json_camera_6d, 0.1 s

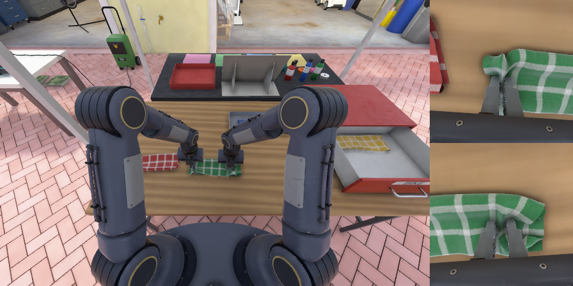R 70 119 770, 1 62 78, 100 3 -4, 14. L -108 110 777, -1 62 79, 100 4 -1, 5. Base. Head 0 52. Camera 693, 0 -62 -78
{"right": {"position": [0.070, 0.119, 0.770], "rotation": [0.049, -0.784, 0.619, 0.999, 0.030, -0.041], "gripper": 0.014}, "left": {"position": [-0.108, 0.110, 0.777], "rotation": [0.042, -0.785, 0.618, 0.999, 0.042, -0.014], "gripper": 0.005}, "base": [0.000, 0.000, 0.000], "head": [-0.001, 0.900]}

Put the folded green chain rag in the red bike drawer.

{"right": {"position": [0.073, 0.121, 0.772], "rotation": [0.048, -0.782, 0.621, 0.999, 0.032, -0.038], "gripper": 0.019}, "left": {"position": [-0.108, 0.112, 0.780], "rotation": [0.043, -0.784, 0.619, 0.999, 0.042, -0.016], "gripper": 0.000}, "base": [0.000, 0.000, 0.000], "head": [-0.001, 0.900]}
